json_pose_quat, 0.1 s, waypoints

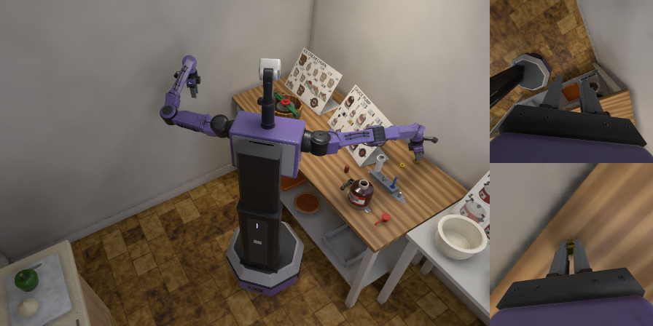R 449 -792 840, 5 -34 -94, -99 -15 1, 14. L 399 540 1094, 0 0 -100, 99 17 0, 35. Base. Camera -1180 -310 2335, 65 23 -73, 29 -96 -4
{"right": {"position": [0.449, -0.792, 0.840], "rotation": [0.115, 0.748, -0.641, 0.129], "gripper": 0.014}, "left": {"position": [0.399, 0.540, 1.094], "rotation": [0.001, -0.644, -0.765, 0.000], "gripper": 0.035}, "base": [0.000, 0.000, 0.000]}

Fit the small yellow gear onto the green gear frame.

{"right": {"position": [0.456, -0.779, 0.898], "rotation": [0.114, 0.748, -0.641, 0.130], "gripper": 0.000}, "left": {"position": [0.399, 0.541, 1.095]}}
